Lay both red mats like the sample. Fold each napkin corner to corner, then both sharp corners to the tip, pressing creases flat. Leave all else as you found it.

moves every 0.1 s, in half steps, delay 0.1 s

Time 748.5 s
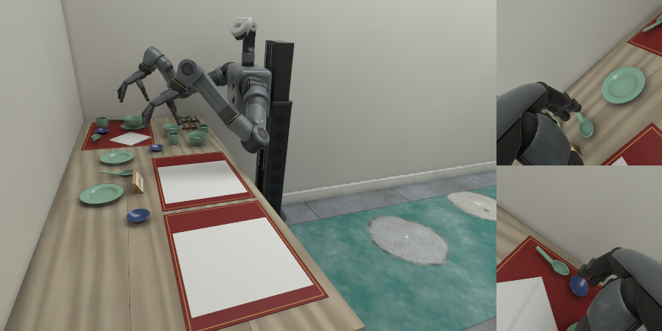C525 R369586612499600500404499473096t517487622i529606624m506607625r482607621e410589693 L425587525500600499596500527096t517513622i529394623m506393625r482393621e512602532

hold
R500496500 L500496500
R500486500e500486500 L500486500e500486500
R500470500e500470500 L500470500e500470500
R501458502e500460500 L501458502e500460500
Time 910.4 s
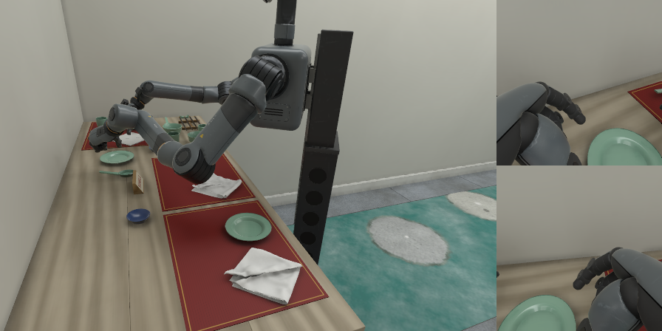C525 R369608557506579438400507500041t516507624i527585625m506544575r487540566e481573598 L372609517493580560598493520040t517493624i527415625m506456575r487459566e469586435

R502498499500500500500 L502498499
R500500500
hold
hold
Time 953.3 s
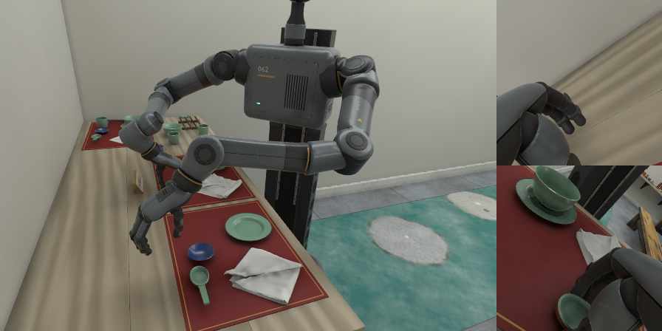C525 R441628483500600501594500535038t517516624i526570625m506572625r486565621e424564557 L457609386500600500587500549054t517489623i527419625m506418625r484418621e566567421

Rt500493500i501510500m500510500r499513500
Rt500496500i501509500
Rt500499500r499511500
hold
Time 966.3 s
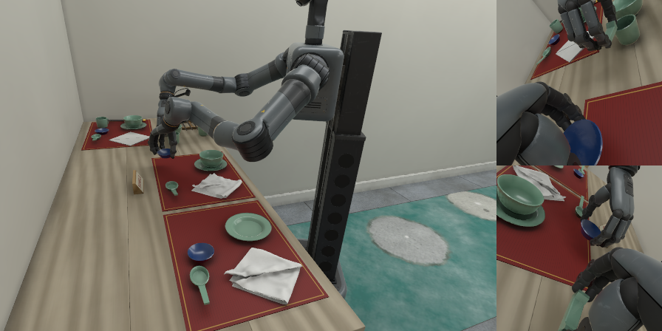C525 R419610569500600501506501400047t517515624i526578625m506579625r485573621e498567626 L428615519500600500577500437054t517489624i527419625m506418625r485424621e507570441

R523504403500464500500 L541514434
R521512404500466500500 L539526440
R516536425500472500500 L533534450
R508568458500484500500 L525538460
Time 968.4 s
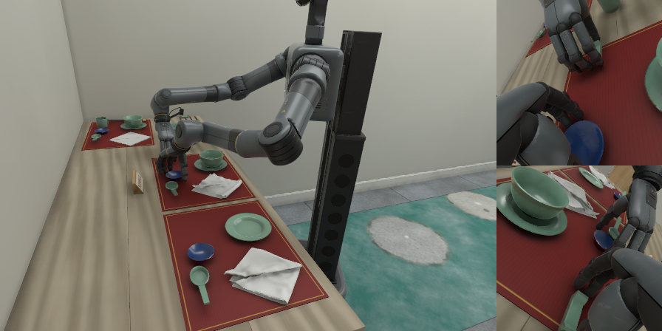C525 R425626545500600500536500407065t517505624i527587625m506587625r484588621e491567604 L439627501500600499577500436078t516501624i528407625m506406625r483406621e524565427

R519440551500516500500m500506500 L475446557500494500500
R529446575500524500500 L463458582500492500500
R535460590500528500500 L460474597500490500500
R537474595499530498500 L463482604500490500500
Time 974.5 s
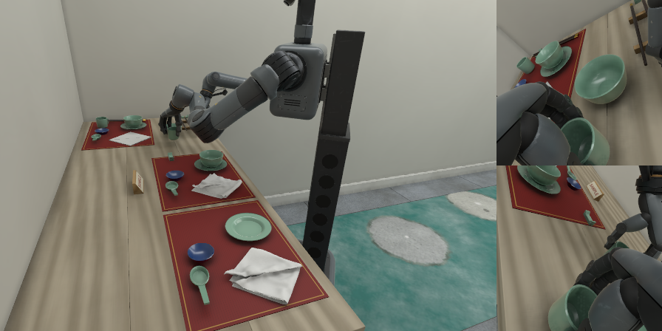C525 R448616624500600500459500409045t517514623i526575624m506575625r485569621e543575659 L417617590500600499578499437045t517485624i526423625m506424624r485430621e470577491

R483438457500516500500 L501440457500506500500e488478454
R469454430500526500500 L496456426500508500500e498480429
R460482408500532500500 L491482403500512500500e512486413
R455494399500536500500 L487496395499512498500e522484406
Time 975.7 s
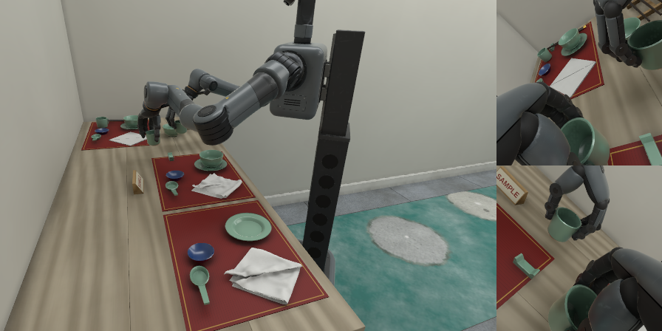C525 R430603572500600500412500453045t517514623i526575624m506575625r485569621e519583637 L409605537500600499562500421045t517485624i526423625m506424624r485430621e481562449

R493498452501518502500 L503498395500510500500
R497498477501508502500 L507496395500510500500
L513498397499510498500
L520498398499510498500
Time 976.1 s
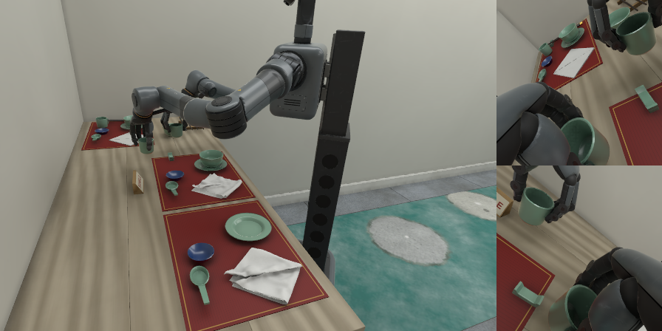C525 R428603561500600500406500467045t517514623i526575624m506575625r485569621e514584628 L410605514499600500555501417045t517485624i526423625m506424624r485430621e491552436

L525498400499510498500
L530498400499510498500
L535498401500510500500e549432473
L542498402500510500500e549436477
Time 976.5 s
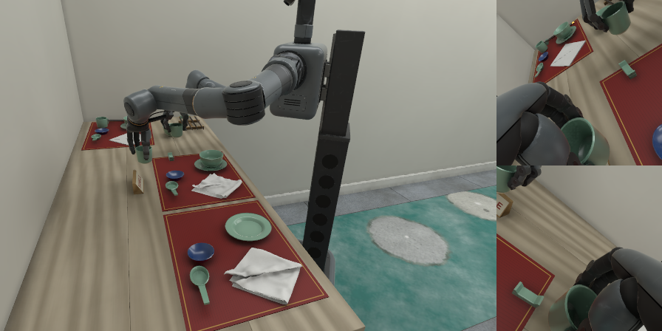C525 R428603561500600500406500467045t517514623i526575624m506575625r485569621e514584628 L415604492500600500548500413045t517485624i526423625m506424624r485430621e502541428

Re500500500 L546498405497510499500e552456483
L549498408499512498500
L551498411499512498500
L550498409499512498500
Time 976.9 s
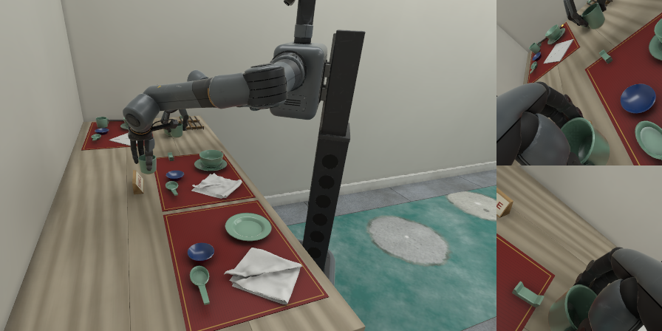C525 R428603561500600500406500467045t517514623i526575624m506575625r485569621e514585628 L425604472499600500541500409045t517485624i526423625m506424624r485430621e514531424

L550500414499510498500
L541500434499508498500
L527500457
L512500480499502498500
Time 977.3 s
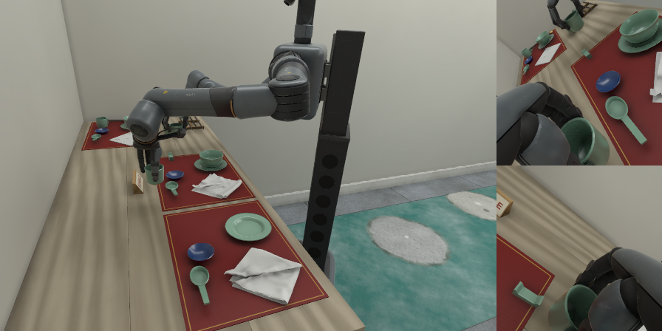C525 R428603561499600500406500466045t517514623i526575624m506575625r485569621e514585628 L435603455499600500533500406045t517485624i526423625m506424624r485430621e526537422

hold
L500500500499500498500
hold
B500500502
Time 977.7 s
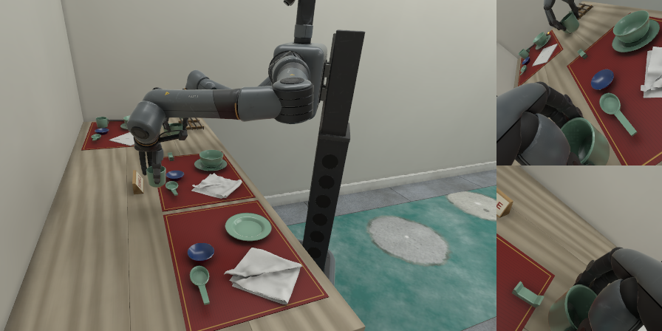C525 R428603561499600500406500467045t517514623i526575624m506575625r485569621e514585628 L437604453500600500533500405045t517485624i526423625m506424624r485430621e528538422

Rt502510499m500496498 B500500511
B500500527
R501500497 L501500497 B500500545
B500500558
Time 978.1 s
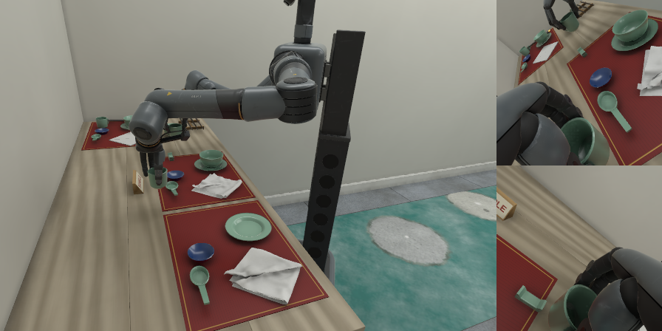C525 R428603557499600500407499464045t517513623i526575624m506575624r485569621e511585626 L440603449500600499536499407045t517485624i526423625m506424624r485430621e532538421

R502498495 L504500495 B500500564
B500500562
B500500552
L499498503 B500500536
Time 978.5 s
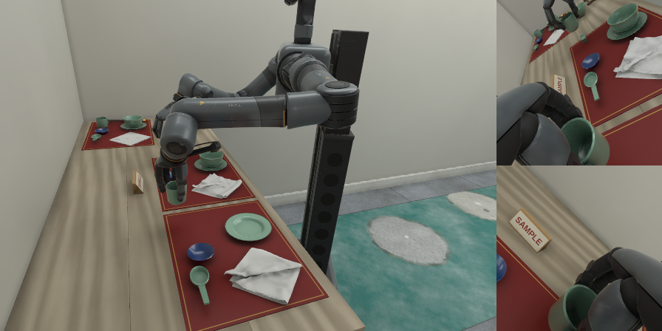C525 R428603532499600500415500447045t518513624i526575624m506575623r485569621e497585615 L459604428500600500552500414045t517485624i526423625m506424624r485430621e554538417

R500500504 L497498504 B500500517
hold
R498500505t500511499 L496498505
hold
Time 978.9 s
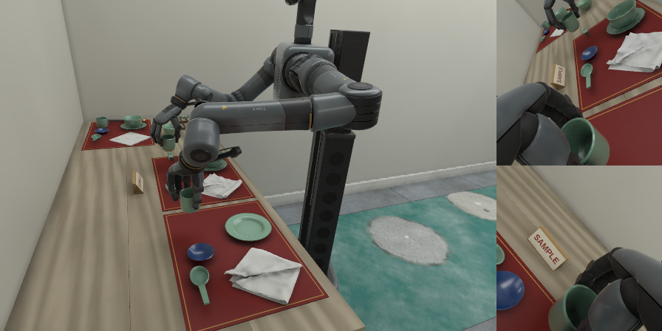C525 R429603522499600500419500441045t518513624i526575624m506575623r485569621e492585611 L467604421500600500558500418045t517485624i526423625m506424624r485430621e563538417

hold
L502500499
hold
hold
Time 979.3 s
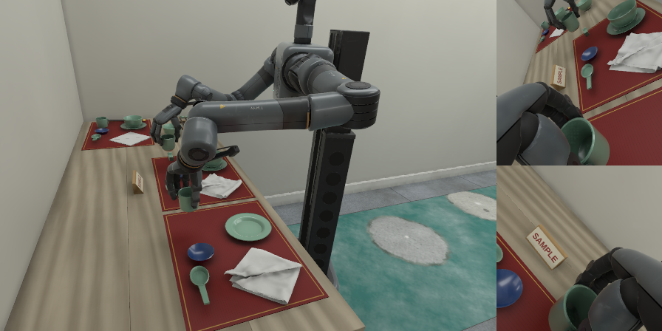C525 R429603523499600500419499442045t517513623i526575624m506575624r485569621e493585611 L467604421500600499557500418045t517485624i526423625m506424624r485430621e562538417

R501516502 L501516502
R501538502 L501538502
R501566502 L500564500
R501582502 L500580500e484520499
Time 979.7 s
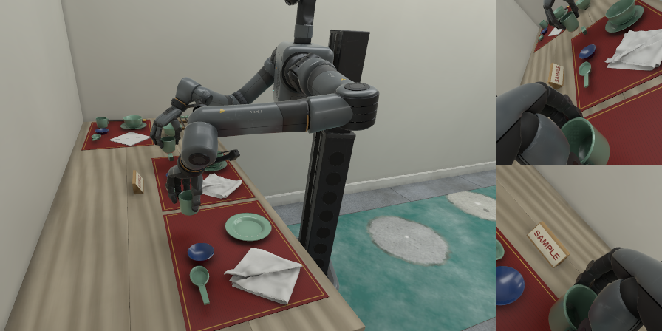C525 R429607523499600500419499442045t517513623i526575624m506575624r485569621e494586611 L467607422500600500558499418045t517485624i526423625m506424624r485430621e562539417

R501572502 L501570502e487520500
R500550500t501508500i500495500m500497500 L501548502t500492499i500506499m500502500e494516501
R500524500t500503500i500498500m500499500 L503524501t500497500i500502500m500501500
Rt500499500i500501500m500501500r500501500 Lt500501500i500499500m500499500r500499500
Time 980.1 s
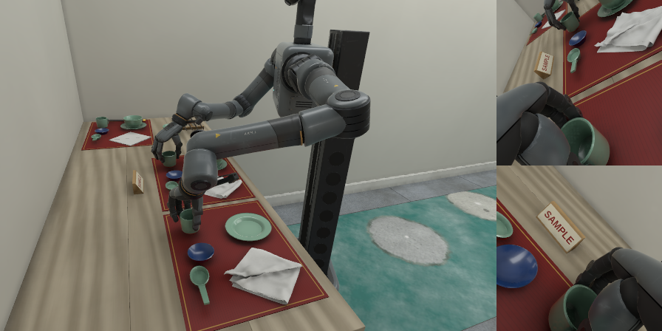C525 R428621523500600500419500442045t517513624i526575625m506575624r485569621e498589612 L467622422500600500558499418045t517485623i526423625m506424624r485430621e559543417

Rt500499500i500501500m500501500r500502500 Lt500501500m500499500r500498500
Rt500498500i500502500m500502500r500503500 Lt500502500i500498500m500498500r500497500
Rt500498500i500502500m500503500r500503500 Lt500502500i500498500m500497500r500497500
Rt500495500i501507500m500506500r499507500 Lt501505500i501494500m500494500r499493500
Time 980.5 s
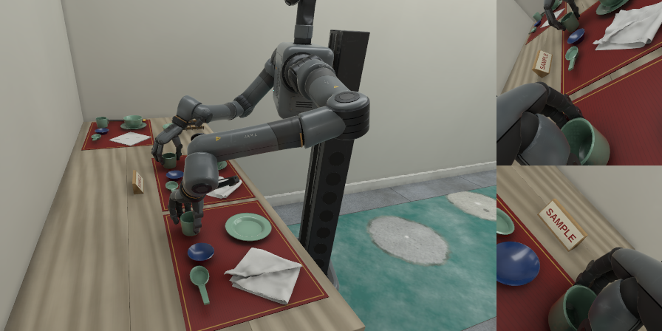C525 R429622523500600500419500442049t517511624i526577625m506577624r485571621e498589612 L467623421500600500558500418048t516487624i526422625m506422624r485428621e559544417

Rt500491500i501512500m500512500r499514501 Lt501510500i501490500m500489500r499486501
Ri501511500m500511501r499515501 Li501490500m500489500r499486500
Ri501507500r499513500 Lr499488500
Rm500504500
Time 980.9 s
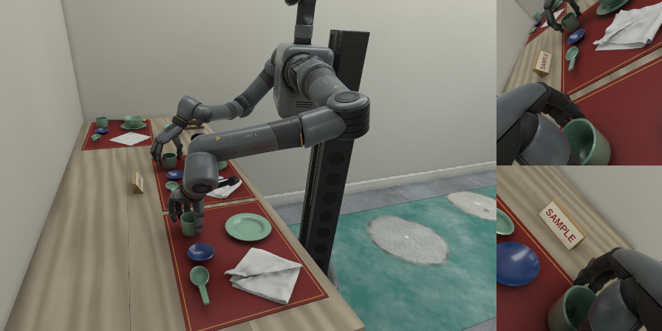C525 R429622523499600500419499442067t516504624i527588625m506587624r484584622e498589612 L467623422500600500558500418066t517495624i527412625m506412625r484415622e559544417

Li500499500
hold
Rt500501500
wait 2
R501490502 L500488500
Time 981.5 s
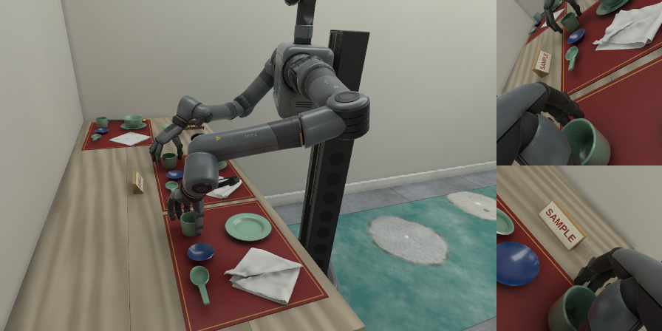C525 R428622523499600500419499442072t516502624i528590625m506591624r483591621e498589612 L467623422500600500558500418072t517498624i528410625m506409624r483409621e559544417

R501476502 L500476500
R500458500 L500460500
R500448500 L500448500
R500454500 L501454502
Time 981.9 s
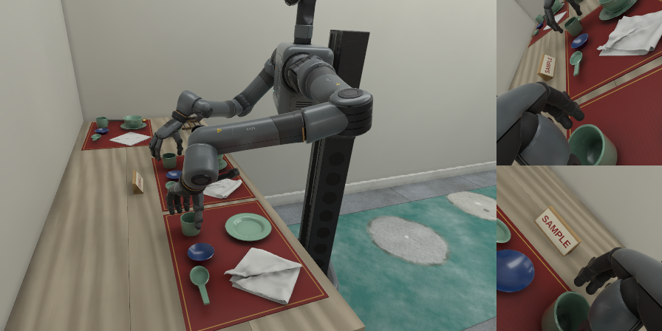C525 R429616523499600500419499442072t516502624i528590625m506591624r483591621e497589612 L467616421500600499558500418072t517498624i528410625m506409624r483409621e560542417

R500468500 L500468500
R500486500 L500486500e497492499
L498496501e497492499
hold
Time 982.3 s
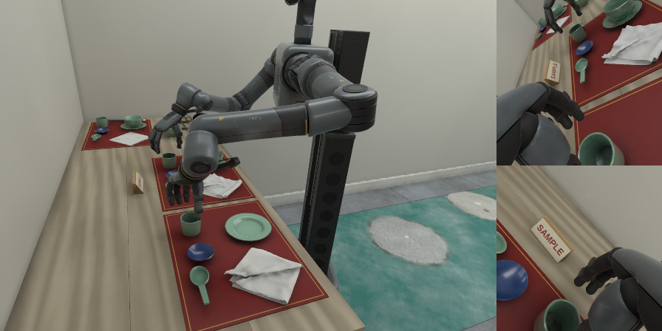C525 R429610523499600500419499442072t516502624i528590625m506591624r483591621e495587612 L467611422500600500558500418072t517498624i528410625m506409624r483409621e562539417

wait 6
Rt500499500i500501500m500499500
Rt500496500i500505500m500488498r501493499
Rt500491500i501510500m500469484r502472491
Rt500488499i501512500m500456462r504454469
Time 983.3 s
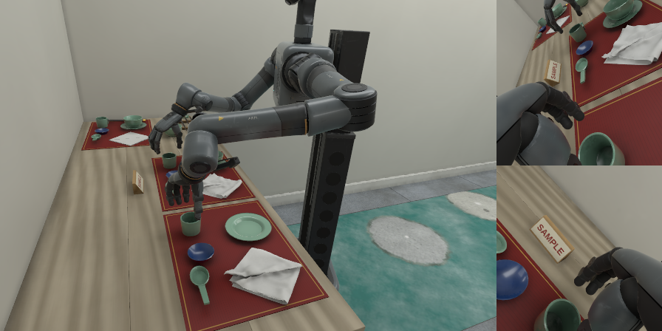C525 R429610523499600500419499442072t516501624i528592625m506588624r484589621e495587612 L467611422500600499558500418072t517498624i528410625m506409624r483409621e561539417

Rt501489498i501509499m500467456r503459455
Ri501505499r501478457
hold
Rm500499495
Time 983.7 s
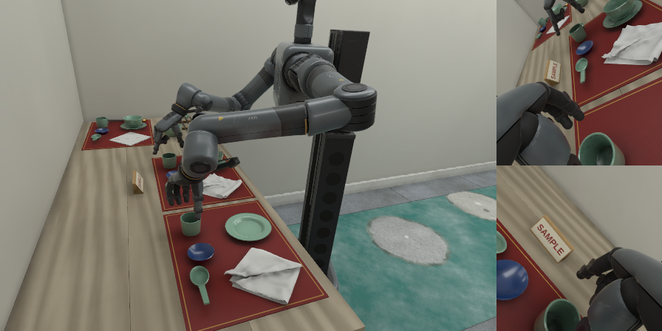C525 R429610523499600500419499442070t517488622i529604624m506545580r487541577e495587612 L467611422500600499558500418072t517498624i528410625m506409624r483409621e561539417

Rr500500497
hold
Rt500503501i500499500 Li500499500r500499500
R498498505t500512502i500494501 L491500509t500506500i501494500m500494500r499494500
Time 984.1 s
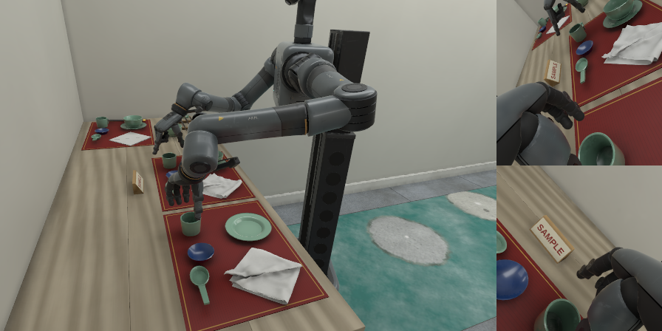C525 R429610523499600500419499442070t517487622i529604624m506544575r487540567e495587612 L467611422500600500558500418072t517498624i528409625m506409624r483409621e561539417

R494498514500502500500t500516500i499489501 L479498520500498500500t500511500i501488500m500488500r499488500
R488500524t500515496i499491499 L459498539500494500500t500515498i501485498m500484500r499484499
R482500531t500512491i500493499 L437498561500490500500t500516494i502484494m500483496r498483496e447480493
R478498540t500512485i500494493 L424498575500490500500t500513494i501488494m500487495r499487495
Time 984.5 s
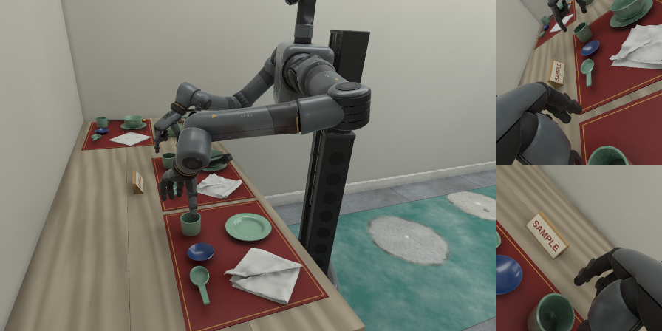C525 R427610527499600500418500442046t517505621i528591625m506544575r487540567e495586613 L460611428500600500560499420096t517510623i529395624m506395625r482395621e558538416

R474498549t500504493i500490487 L421498578500490500500i501492495
R471498553t500504494i500489485 L423498582501488502500t500504498
R469498554500502500500t500501499i500498499r500500499 L425498583501488502500i500496497
R470498556t500507496i500499503m500500498r500500498 L430498587501490502500i500496497
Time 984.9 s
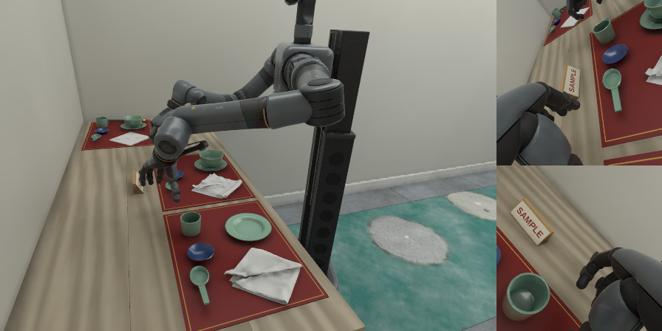C525 R421610537499600500418499443032t517513610i527579612m506544575r487540567e496585619 L443610444501600499567499425096t517521618i530390622m506385620r481385617e543536415

R469498558t500500501i500500499m500499500r500500499 L432496591499490503500i500496497
R467498559t500501501i500495495m500500499 L437498597499490503500i500496497
R469498558t500498499i500501497m500500501r500500501 L443498601501490502500i500496497
R467498559500502500500t500499500i500502501 L450498604501488502500i500496497
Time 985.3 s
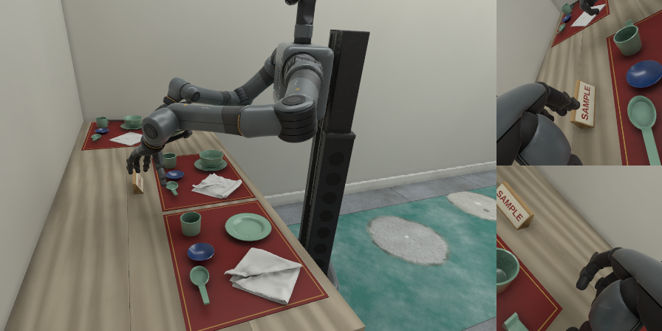C525 R413609550500600500418500443029t517515610i527577612m506544574r487540566e496583624 L429610463501600499572499431096t517521618i530390622m506385620r481385616e530547418

R469498558t500502499i500499500m500500499r500500499 L454498604501488502500i500496497
R469498558t500505499i500495499m500500497r500500497 L461498608501490502500i500496497
R468498557t500506499i499494498 L467498607501490502500i500496497
R468498557500502500500m500500497r500500497 L467498607501488502500i500497497
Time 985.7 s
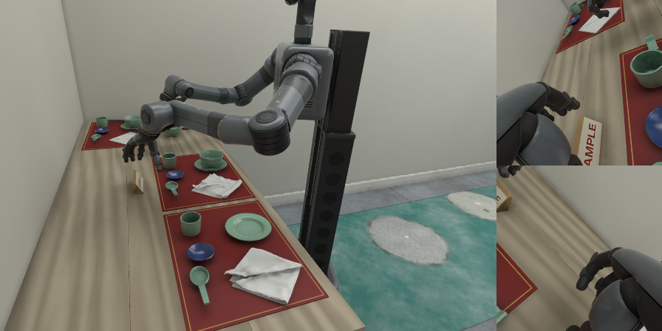C525 R406609562500600500417500444026t517518609i527576612m506544572r487540564e496580629 L419610486500600500578499437096t517521618i530389622m506385620r481385616e517558425

R469498558t500496499i500503497m500500503r500500503 L464498606498488501500
R469498558 L459498604498488501500i500498498
R466498557t500495500 L452498601501488502500
R470498556 L447498599501490502500
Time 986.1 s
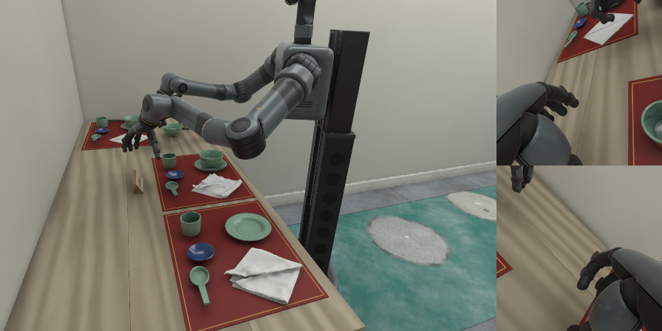C525 R399609575500600500417500444028t517516608i527577609m506544574r487540566e495577633 L410609508500600499583499445096t517521618i530386619m506385620r481385616e502567438

R472498555500502500500 L445498595500490500500
R474498549 L445498595500488500500
R478498540 L446498593501488502500
R482498531 L453498575501492502500
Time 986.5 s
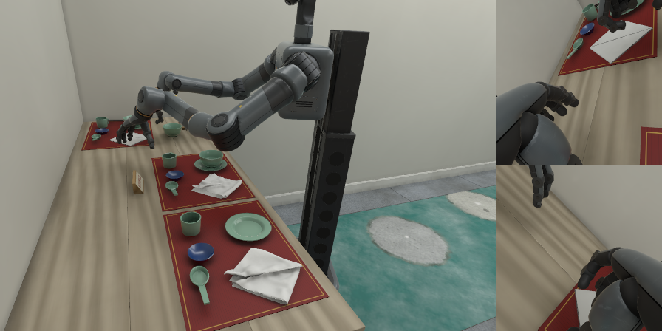C525 R393608586500600500416500445029t517515608i527578609m506544575r487540567e494574635 L398609529501600499588499452096t517521618i530386619m506385620r481385616e488570456

R488498524 L466500553501494502500
R492498515 L482500527
hold
L499498498
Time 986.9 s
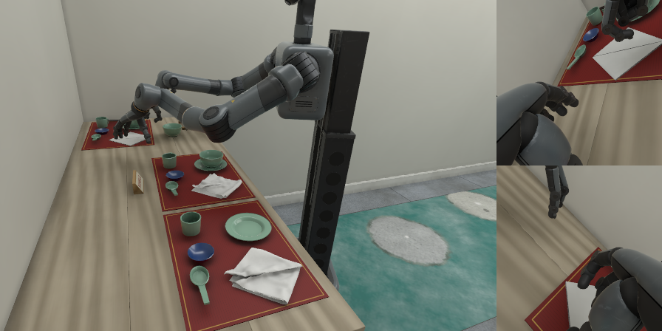C525 R390608590500600500416500445029t517515608i527578609m506544575r487540567e493572635 L391609539500600499590499456096t517521618i530386619m506385620r481385616e481568469

hold
L500500500
B500500495
B500500484
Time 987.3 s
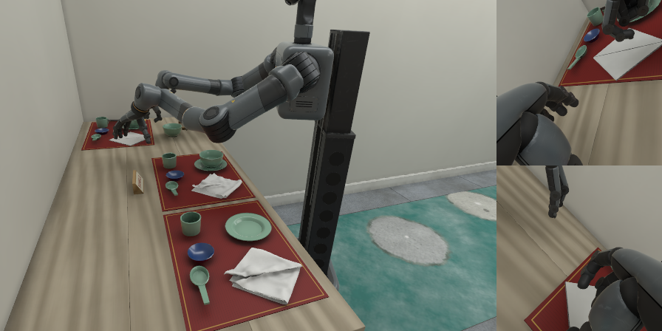C525 R390608590500600500416500445029t517515608i527578609m506544575r487540567e493572635 L391609539500600500590500456096t517521618i530386619m506385620r481385616e481568469

B500500468
R502500504 L500498504 B500500453
B500500441
R503500505 L501500506 B500500433
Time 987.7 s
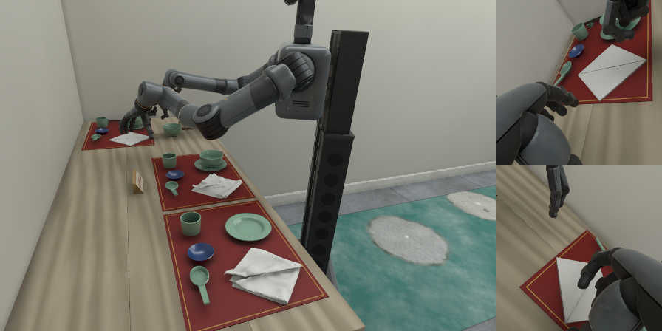C525 R396608607500600500411500454029t517515608i527578609m506544575r487540567e500572640 L391609556500600500585500447096t517521618i530386619m506385620r481385616e476568476

R502498504 B500500429
R501498502500502500500 B500500428
L502498499 B500500429
B500500434
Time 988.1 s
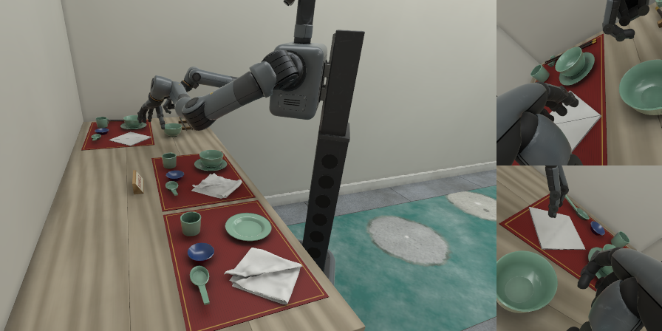C525 R413608642500600500403500474029t517515608i527578609m506544575r487540567e522572651 L398609592500600500571500430096t517521618i530386619m506385620r481385616e464568496

B500500443
L499500498 B500500455
R497498495 L498500496 B500500469
B500500485
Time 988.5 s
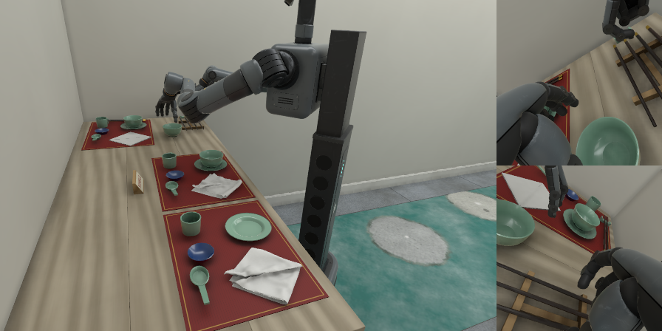C525 R431608665500600500400500491029t517515608i527578609m506544575r487540567e542572657 L408609618500600500559500419096t517521618i530386619m506385620r481385616e457568514

R497500495500498500500 L497500495
hold
hold
R500498500
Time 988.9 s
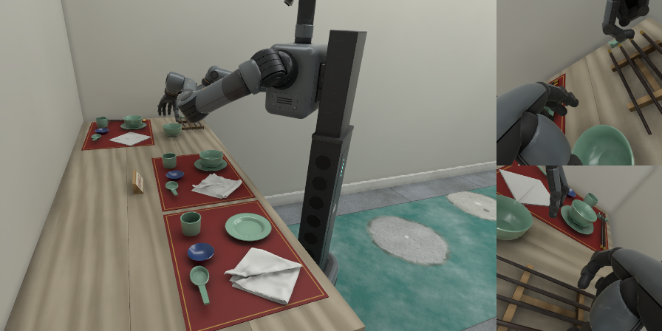C525 R432608666500600500400500491029t517515608i527578609m506544575r487540567e544572657 L409609620500600500558500419096t517521618i530386619m506385620r481385616e456568516

hold
hold
R500500500
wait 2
R499510503 L502508499
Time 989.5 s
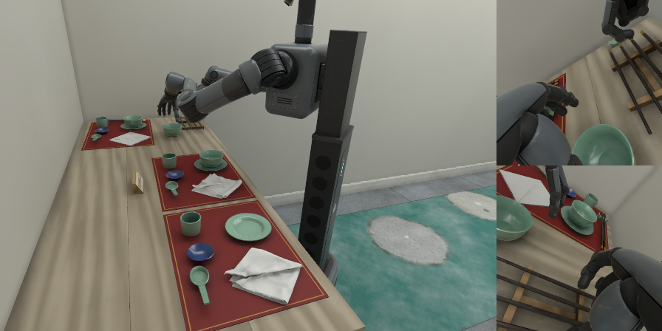C525 R432608665500600500400500491029t517515608i527578609m506544575r487540567e544572657 L409609620500600500558500419096t517521618i530386619m506385620r481385616e456568516

R497524504 L501518497
R496544506 L501530497
R495560507 L499538498
R495570507500498500500 L501544497
